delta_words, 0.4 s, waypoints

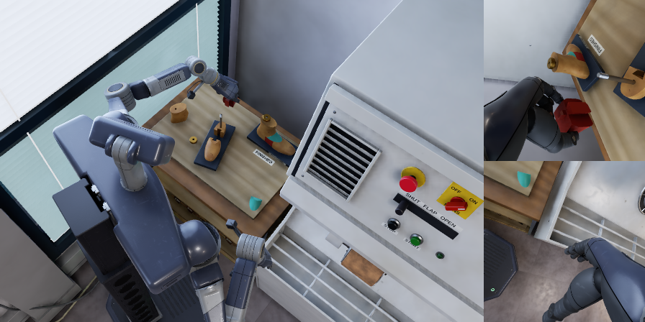R 93 1428 440, -34 91 -25, 73 42 53, 96, tips 15 -12 123, 21 106 124, 4 106 125, -13 107 122, -28 104 102. L 39 1489 1165, 26 89 39, -84 0 55, 28, tips 15 -16 124, 15 -75 125, 6 -44 63, -10 -42 56, -22 -41 51. Base. Camera 1666, 5 86 50, 100 -6 0

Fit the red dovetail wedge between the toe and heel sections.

R near 1 tipaway 0 L left 35 up 40 near 80 ccw 8 close 15t501482497i502517497m500500500r500500500l500500500 B500500500
